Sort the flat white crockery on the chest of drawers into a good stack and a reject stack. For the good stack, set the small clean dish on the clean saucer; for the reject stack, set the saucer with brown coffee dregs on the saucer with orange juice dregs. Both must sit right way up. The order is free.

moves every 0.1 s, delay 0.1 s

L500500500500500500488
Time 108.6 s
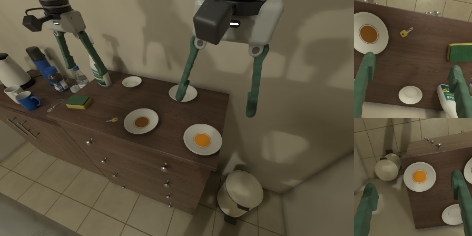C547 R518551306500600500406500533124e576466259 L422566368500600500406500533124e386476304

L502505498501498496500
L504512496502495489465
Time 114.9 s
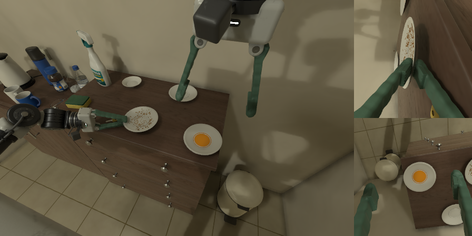C547 R518551306500600500406500533124e576466258 L447617355596522518479598496001e356598268

L501489500
L501490500
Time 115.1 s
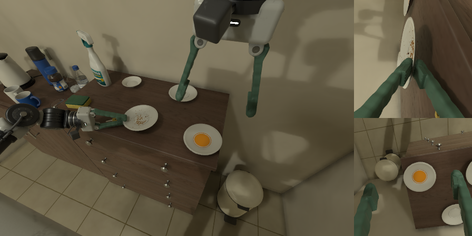C547 R518551306500600500406500533124e576466258 L447615355596520518480598497001e356598268

L500492500500500499500
L500494500
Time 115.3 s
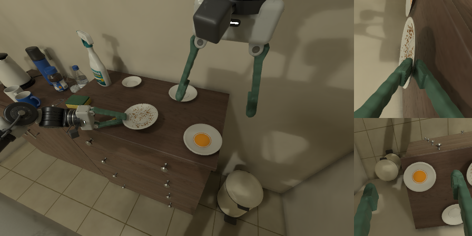C547 R518551306500600500406500533124e576466258 L447613355596520518480598497001e356598268

hold
L500499499500500499500
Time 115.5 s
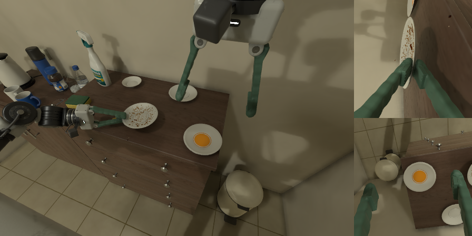C547 R518551306500600500406500533124e576466258 L447612355596520518481598496001e356598268

hold
hold
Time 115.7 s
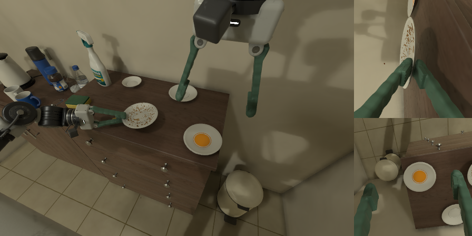C547 R518551306500600500406500533124e576466258 L447612355596519518481598496001e356598268

hold
hold
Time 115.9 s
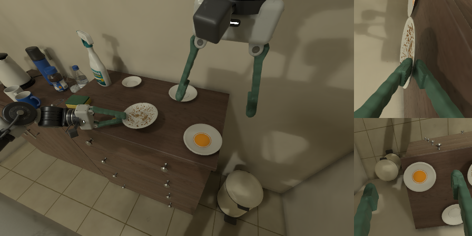C547 R518551306500600500406500533124e576466258 L447612355596519518481598496001e356598268

hold
hold
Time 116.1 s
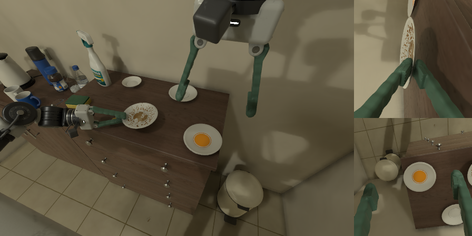C547 R518551306500600500406500533124e576466258 L447612355596519518481598496001e356598268

hold
L503498499
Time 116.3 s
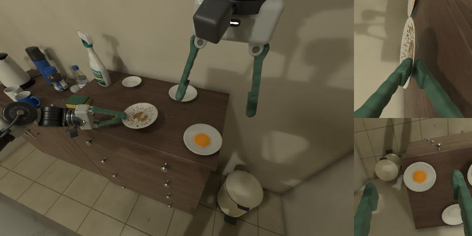C547 R518551306500600500406500533124e576466258 L447612355596519518481598496001e356598268

L507496498500501500500
L512494497500502500500
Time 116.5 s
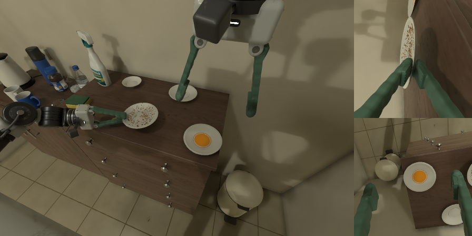C547 R518551306500600500406500533124e576466258 L449611355597519518481598496001e356598268

L516494496500503501500
L520493494500503501500
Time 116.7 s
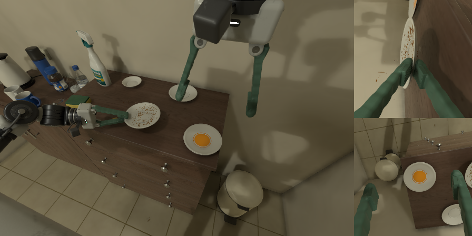C547 R518551306500600500406500533124e576466258 L451610354597520516480598497001e357598269

L523492493500504500500
L525494492500504500500
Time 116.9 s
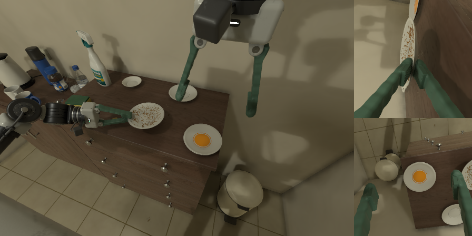C547 R518551306500600500406500533124e576466258 L455609353597521514479598497001e358599271

L526496492500504500500
L530497491500505500500
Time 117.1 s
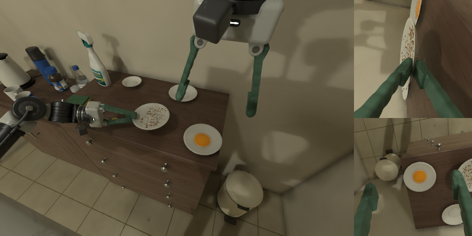C547 R518551306500600500406500533124e576466258 L461608351597521511479598498001e359600273

L534498490500505499500
L537498489500506499500
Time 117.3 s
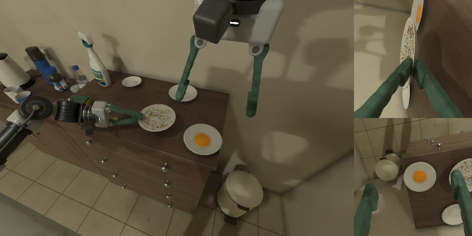C547 R518551306500600500406500533124e576466258 L468607349597522507479598498001e362601276

L538499488500506499500
L539499488500506500500
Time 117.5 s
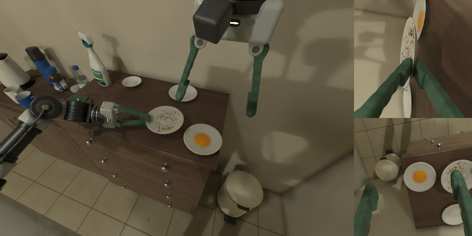C547 R518551306500600500406500533124e576466258 L476607347598521503479598499001e365603279

L538500488500506500500
L537500489500506500500
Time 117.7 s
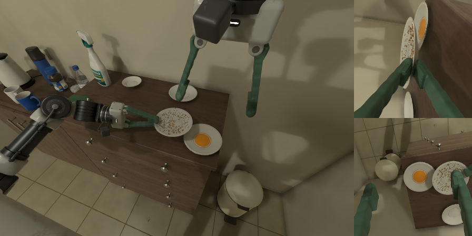C547 R518551306500600500406500533124e576466258 L484607344598521498479598500001e370605282

L535501490500505499500
L531501491500505499500
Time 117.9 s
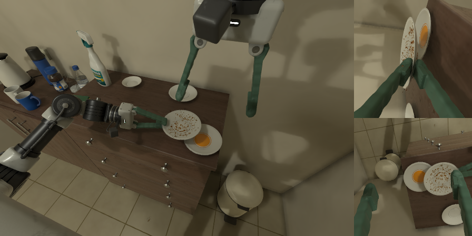C547 R518551306500600500406500533124e576466258 L492608342597521494479598501001e375606286

L528501491500504500500
L525502492500504500500
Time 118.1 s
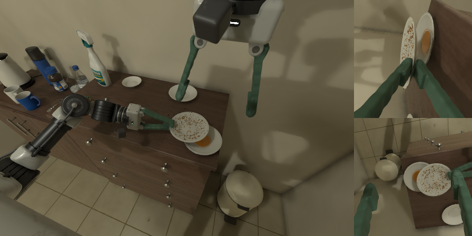C547 R518551306500600500406500533124e576466258 L498608340597521491479598502001e379608289

L523503492500504500500
L521503494500503500500
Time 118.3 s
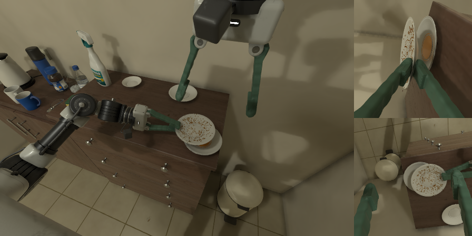C547 R518551306500600500406500533124e576466258 L504608338597521488479598503001e383609291

L518503495500503501500
L513502496
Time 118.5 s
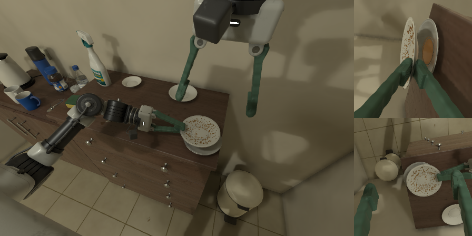C547 R518551306500600500406500533124e576466258 L508609337597522486478598503001e387610293

L508501498501501500500
L504500499
